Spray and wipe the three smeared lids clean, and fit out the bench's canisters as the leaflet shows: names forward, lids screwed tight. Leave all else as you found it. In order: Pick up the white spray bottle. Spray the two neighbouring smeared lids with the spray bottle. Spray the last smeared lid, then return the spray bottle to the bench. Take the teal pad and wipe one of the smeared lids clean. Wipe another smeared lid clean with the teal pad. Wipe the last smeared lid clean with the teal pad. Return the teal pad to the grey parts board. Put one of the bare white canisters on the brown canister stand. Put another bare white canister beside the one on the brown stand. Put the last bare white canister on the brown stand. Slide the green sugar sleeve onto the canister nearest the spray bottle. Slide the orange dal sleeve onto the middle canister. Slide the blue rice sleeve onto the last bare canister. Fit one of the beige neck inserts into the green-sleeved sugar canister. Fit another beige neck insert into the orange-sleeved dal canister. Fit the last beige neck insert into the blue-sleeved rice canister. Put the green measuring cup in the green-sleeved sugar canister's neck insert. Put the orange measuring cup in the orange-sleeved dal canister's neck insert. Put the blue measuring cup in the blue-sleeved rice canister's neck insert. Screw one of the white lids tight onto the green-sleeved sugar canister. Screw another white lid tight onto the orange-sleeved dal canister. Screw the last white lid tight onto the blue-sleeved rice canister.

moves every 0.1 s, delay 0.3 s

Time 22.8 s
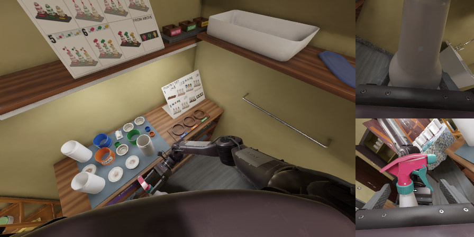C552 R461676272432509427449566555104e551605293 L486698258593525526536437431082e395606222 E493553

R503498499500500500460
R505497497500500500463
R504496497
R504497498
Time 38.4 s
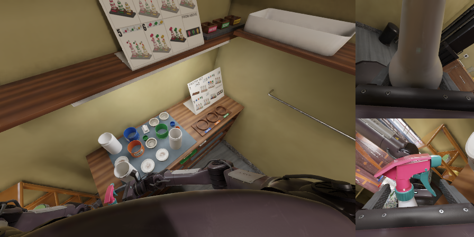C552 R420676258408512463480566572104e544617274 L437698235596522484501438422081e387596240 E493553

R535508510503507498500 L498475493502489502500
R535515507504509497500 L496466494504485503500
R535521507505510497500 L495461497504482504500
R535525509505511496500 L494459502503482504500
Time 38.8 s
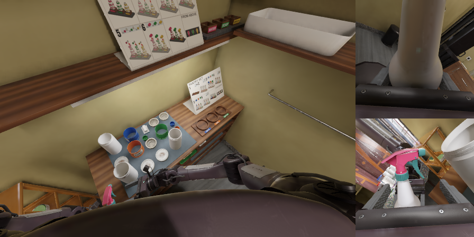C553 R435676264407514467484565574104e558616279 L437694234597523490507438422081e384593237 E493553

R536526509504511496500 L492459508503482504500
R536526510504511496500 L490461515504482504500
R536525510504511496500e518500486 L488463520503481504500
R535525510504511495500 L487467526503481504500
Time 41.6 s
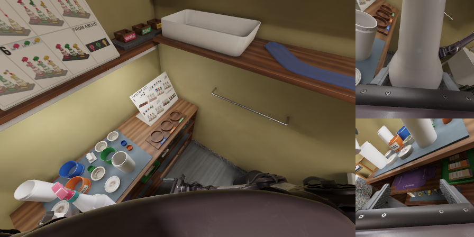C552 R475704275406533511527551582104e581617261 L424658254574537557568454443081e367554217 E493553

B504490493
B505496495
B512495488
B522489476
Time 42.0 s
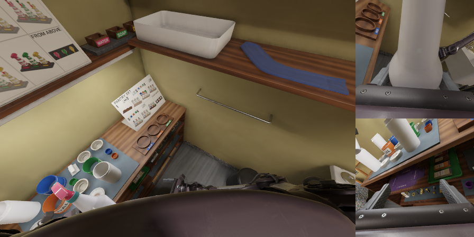C553 R474703274406532511527551582104e582617260 L423658254573538557568454443081e368554219 E493553

B532482465
R506500506499500500500 B541475457
B548471450
B551469445
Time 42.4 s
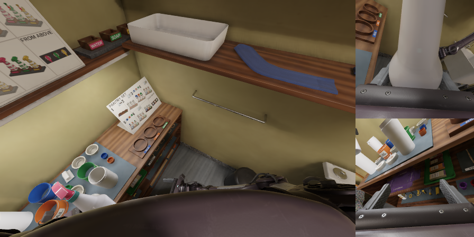C552 R476703277406533511528550582104e586618264 L425659256574536557567454442081e372554221 E493553

B552468442
B551469443
R500499497 B548471447
B544473451
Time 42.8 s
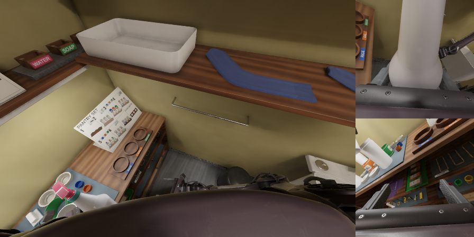C552 R475703275406533511528551582104e583617260 L424658254574537557568454443081e369554214 E493553

B539477458
B531482467
B521488477
B510494488
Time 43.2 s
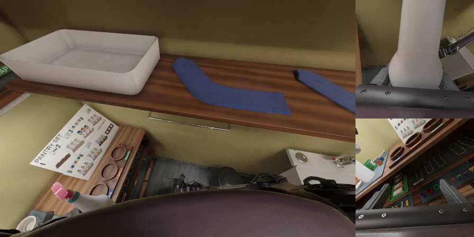C553 R475703275406533511528551582104e584617260 L424658254574537557567454443081e370554215 E493553

R499499496
hold
L499499498
hold
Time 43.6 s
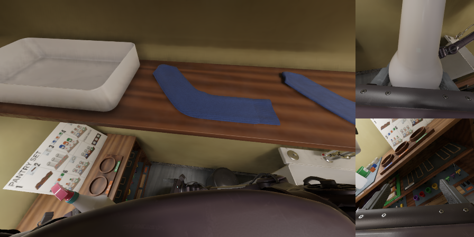C553 R474703273406533511527551582104e584617259 L423658253574537556568454443081e369554219 E493553

hold
hold
hold
hold
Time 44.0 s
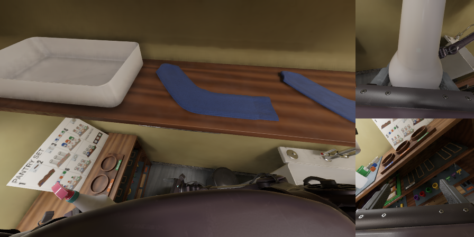C552 R475703276406533511528550582104e586617263 L424659255574537557567454443081e371554222 E493553

hold
R503501499 L500498501500499500500
R514508503501504498500 L496497514500494502500
R526515507502508496500 L491496528501488504500
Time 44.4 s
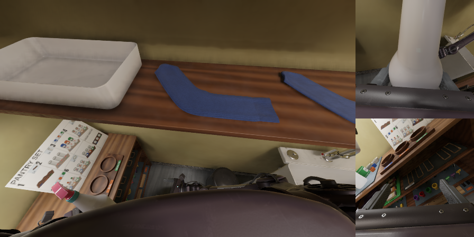C552 R475703275406533511528551582104e585617262 L424658254574537557568454443081e370554221 E493553

R534520508503509496500 L488496536501485505500
R537522508504510496500 L487498538501483505500
R538522508503511495500 L486501539501482505500
R538522508503511494500 L486503538500482505500
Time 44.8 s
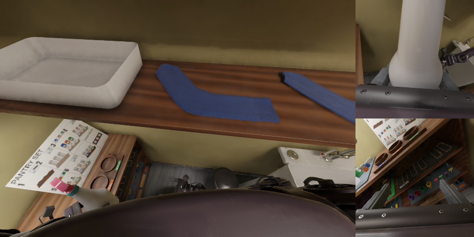C552 R482708277409537519536548580104e587617259 L421658263565539565576457451081e371553221 E493553

R539521509503511494500 L486505538499483505500
R539520509502511495500 L487507538499483505500
R540519509502511495500 L487508538500482505500
R540517508502511494500 L487509536499482505500
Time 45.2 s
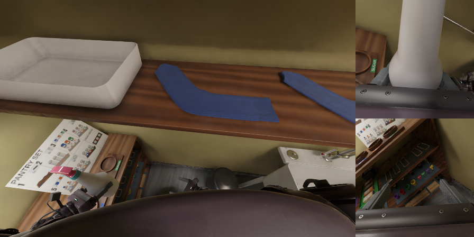C552 R499718281416542535552540576104e588618252 L414659280542543580589463473081e370555221 E493553

R541516508502511494500e497502491 L488510535498483505500
R542514509502511494500 L488510535498483505500
R542511510502511494500 L488512535498483505500
R543507509502511494500 L488513534498483505500
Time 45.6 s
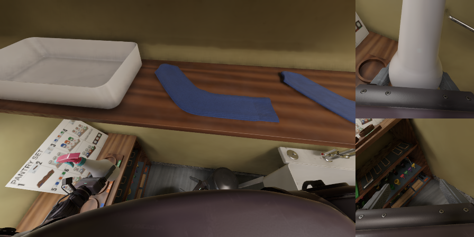C552 R516726285427548549567533567104e588619245 L408663297516547587595470499081e371562220 E493553

R543499509501510494500 L488513533497482504500
R542491509501510494500 L489513533497482504500
R535480508501511495500 L490514533497483504500
R526470505501511495500 L489515532497483504500
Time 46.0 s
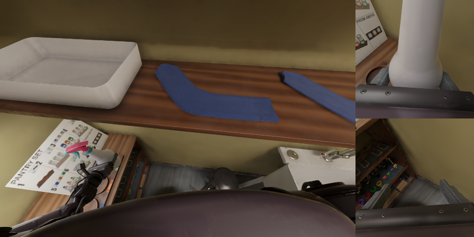C552 R535730289441553561579525555104e588619241 L402670313489550586594477525081e375575219 E493553

R516463504501511494500e532476497 L489515531497483504500
R508460502501511494500e528477498 L489516530496483504500
R502459500500511494500e522480497 L489517530496483503500
R498459499500510494500 L490518530496482503500
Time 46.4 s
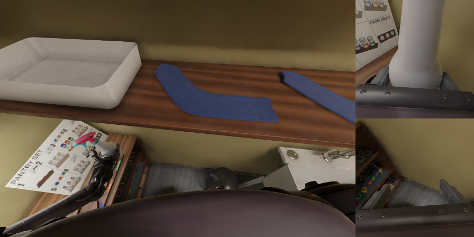C552 R548720293456557570589517542104e600611238 L396677328464552577585485550081e383593223 E493553

R494460499500510494500 L491518529496482503500
R492461498500510494500 L492519528496483503500e540519546
R491463497501510495500 L492520525496484502500
R490466497501509495500 L493520522496486502500
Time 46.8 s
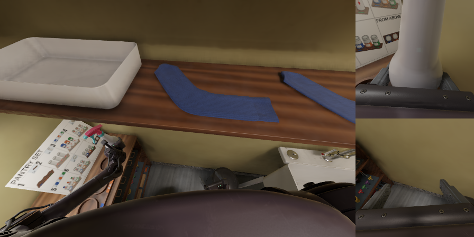C552 R549704293471560575595510529104e611601237 L392684340445554563572492569081e398609235 E493553

R493477497500507497500 L496520513498490501500
R497490498 L499519505499496500500
R499497499 L499515499
L500510498
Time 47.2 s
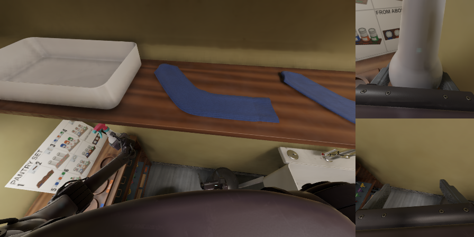C552 R545687292489562577599501513104e612600232 L388695353429556543551500586081e416615255 E493553

L500505498
L500502498500500500500
L498502499
R499499500500500499500
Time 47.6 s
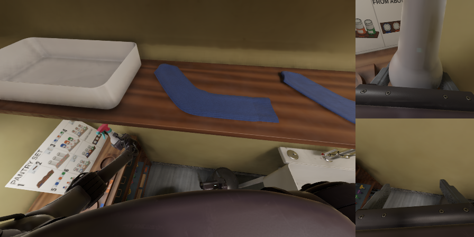C552 R544686292491562578599501511104e611600232 L388700353428556541549500587081e425615263 E493553

hold
hold
hold
R499500499
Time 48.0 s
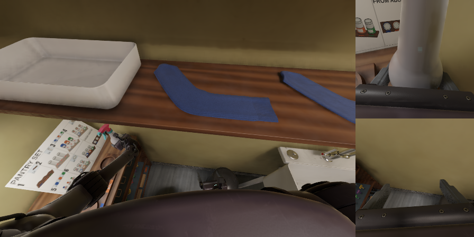C552 R544686292491562578599500512104e611600232 L388701353428556541549500587081e426615263 E493553

L499500498500500500528
hold
hold
hold
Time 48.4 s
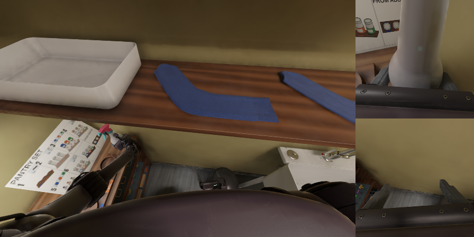C552 R544686292491562578599500512104e611600232 L388701353428556541549500587081e426615263 E493553

L499500499
hold
hold
hold
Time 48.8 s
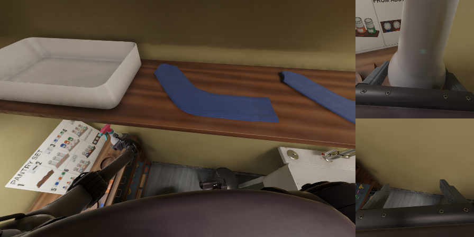C552 R544686292491562578599500512104e611600232 L388701353428556541549500587108e426615263 E493553

L506497496
L518492490
L528488483
L533486480
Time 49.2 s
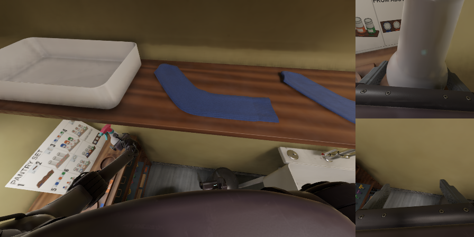C552 R544686292491562578599500512104e611600232 L388701353428556541549500587109e426615263 E493553

R500498498 L532484480500501500500e491502487
R501497499 L526480484499502498500
R501495497 L519473488497504495496
R502494493 L514461490494508492500
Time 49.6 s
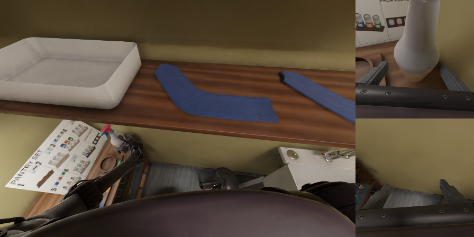C552 R544686292491562578599500512104e611600232 L401696346428556541550500587109e423617256 E493553

R502492491 L510453488493510490500
R500489494 L509452485493510490496
R499488497 L505461485493510491500
R499490500 L494476491494509493496
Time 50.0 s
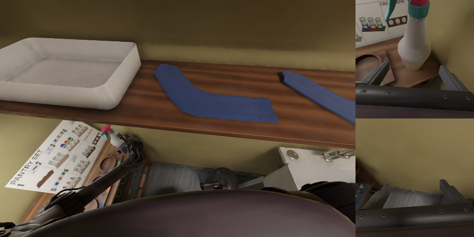C552 R545684290491562578599500512104e612599231 L409682341438565543557500582105e412616247 E493553

R500493502 L488489495495506495500
R500496501 L492497498498502498496
L497499499
L499499500500500500496
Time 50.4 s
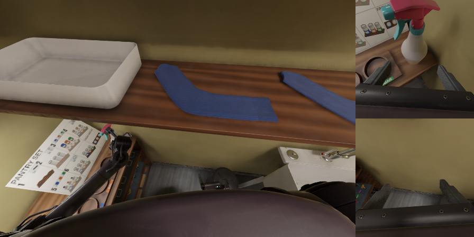C552 R545679290491562578599500512104e614597232 L409669336453576544568500573097e403613233 E493553

L500499499
L501499498500500500496
L500499499
L500499500501500500496
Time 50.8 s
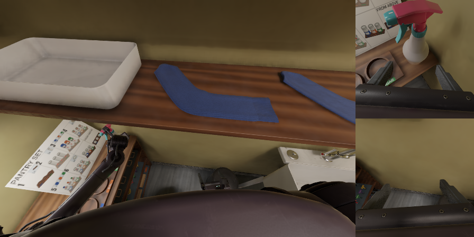C552 R545679290491562578599500512104e614597231 L408668336454578543569500572089e405614229 E493553

R499500499
L500500499500500500496
hold
R500500499 L500499499500500500496
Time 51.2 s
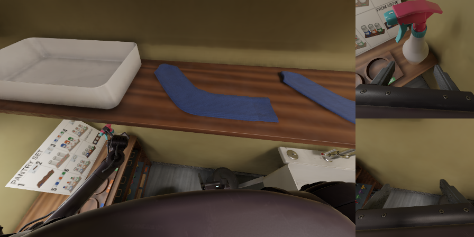C552 R545679290491562578599500512104e614597231 L408668336454577544569500572081e405614229 E493553

hold
L500499499500500500496
hold
L500499499500500500496
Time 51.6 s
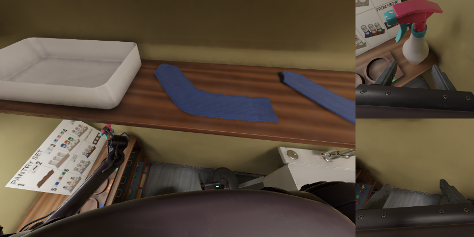C552 R545679290491562578599500512104e614597231 L408668336454577544569500572073e405614229 E493553

hold
L500499499500500500496 B500501501
B497505508
L500500499500500500496 B492512519
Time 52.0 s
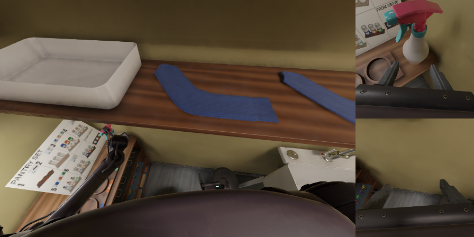C552 R545679290491562578599500512104e614597231 L408668336454578543569500572065e405614229 E493553

B486520531
L496500496501500500496 B481527542
B476533551
L498499497500500499496 B472538560
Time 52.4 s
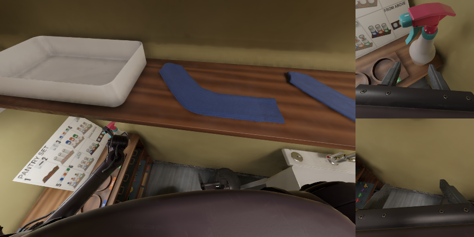C553 R544679289491563577599500512104e613597229 L407668335454578543569501572057e404614230 E493553

B469542566
L501499499500500500496 B467545571
B465546575
B464547577
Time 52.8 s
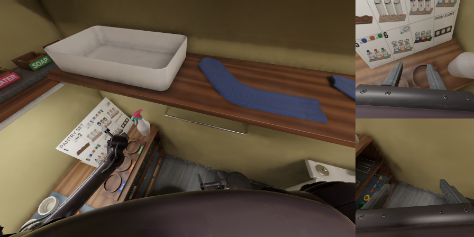C552 R544679289491562578599500512104e616597229 L408668335454578543569500573049e407614232 E493553

B464547576
B466546574
L501499499 B468543570
B470539564
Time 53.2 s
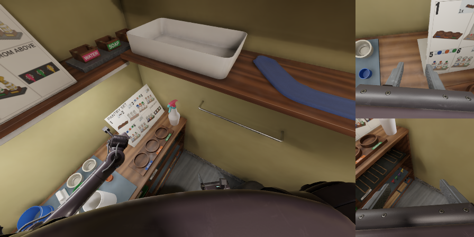C552 R545679289491562578599500512104e617597229 L408668335454578543569500573045e408614233 E493553

B474535555
B479530547
B484523537
B489516526
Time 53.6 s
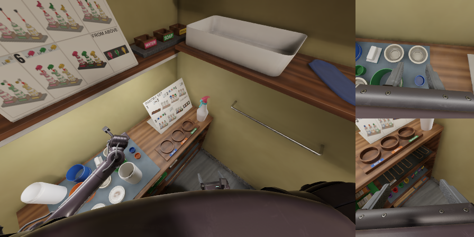C552 R545679290491562578599500511104e617597230 L409669336454578543569500572045e408614233 E493553

B494509514
hold
hold
hold
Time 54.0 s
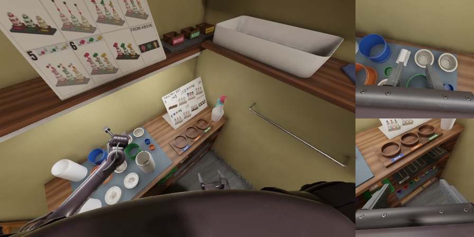C552 R545679290491562578599500511104e616597232 L409668336454578543569500572045e406614231 E493553

hold
hold
hold
hold
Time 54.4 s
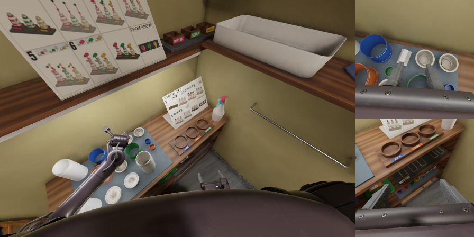C552 R544679290491562578599500512104e613597231 L408668336454578543569501572045e404614229 E493553

hold
hold
R500495500 L489508503497503497500
R499491501 L477519506494506495500
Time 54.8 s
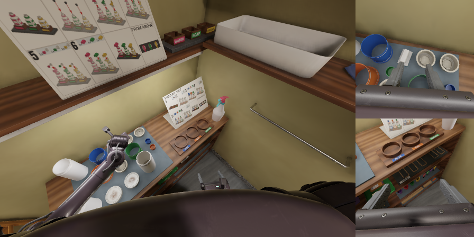C552 R545679290491562578599500512104e614597231 L408668336454578543569500572045e405614229 E493553

R498488502 L469529506492508493500
R497487503500499500500 L466535508491510492500
R497487504 L469540509491511491500
R497487504 L474541509491510491500
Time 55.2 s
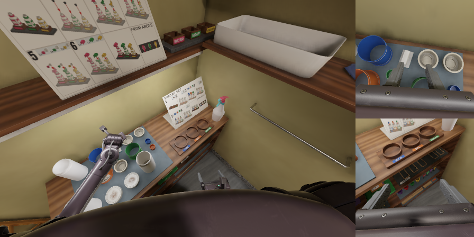C552 R544676290491562578599500512104e614597231 L401674338460582541573501568045e411618227 E493553

R498488503 L482536506491508493500
R498491502 L489529502493507495500
R499494500 L495516499
L499504498499501499500
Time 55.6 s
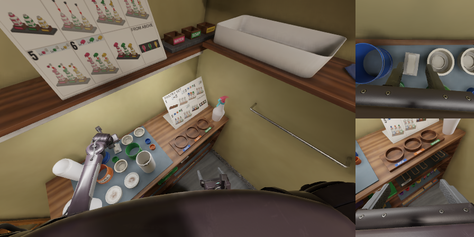C552 R543671292490563577599500513104e616595232 L389692342477592533582500557045e422622236 E493553

hold
L500498499
hold
R500500500
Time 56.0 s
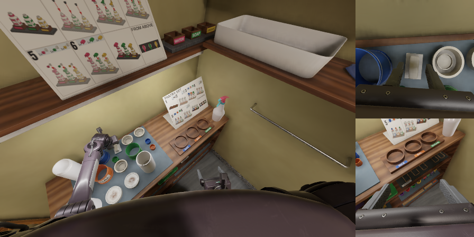C552 R543669292490563577599500512104e616595232 L387698342483594529585500552045e421620243 E493553

R500500500 L499500500
R500500500 L498499500
L499499499
hold
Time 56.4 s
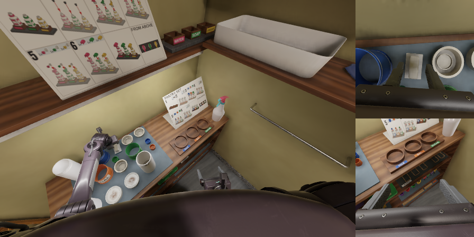C552 R543669293490563577599500512104e616595232 L387698343482594529585500552045e421620244 E493553

hold
hold
L500511500
L500523501
L500526500500501501500
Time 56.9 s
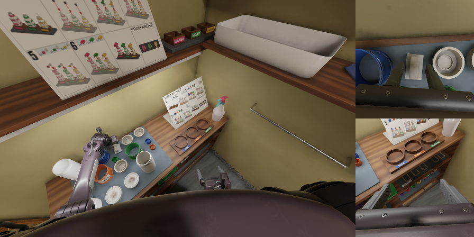C552 R543669293490562577599500512104e616595232 L386698343482594529585500552045e421620244 E493553

L500522499
L500512499
L500503499
hold
